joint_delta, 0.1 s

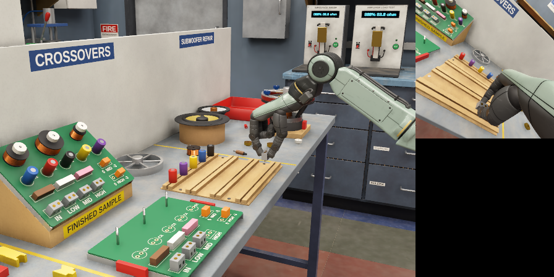R joints -24 -4 125 2 -81 -3, 484 205 927, 5 2 -100, 89 45 5, 1, tips 19 42 148, 21 71 149, 8 52 78, -13 50 69. Torso joints 700. Base. Camera -332 948 1279, 79 -54 -28, -56 -83 0

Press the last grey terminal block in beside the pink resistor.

R404497502441500584499t502518494i503482493m500500499r500500499 B500500500
